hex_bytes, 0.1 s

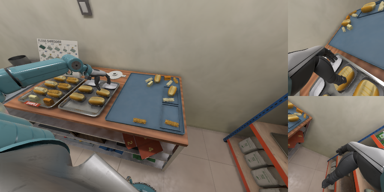R 460 223 97, 0 100 0, 52 0 85, 96, tips 15 -12 123, 21 106 124, 4 106 125. L -268 397 512, 0 100 0, -53 0 -85, 65, tips 15 -7 125, 21 -87 126, 4 -87 126. Base. Head 32 44. Camera 495, 0 69 72, 100 0 0

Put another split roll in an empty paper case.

80080080080080080000080080080080080080080080080087E7AE7F38027FC8E0506800800800800800800800800800800800800800800
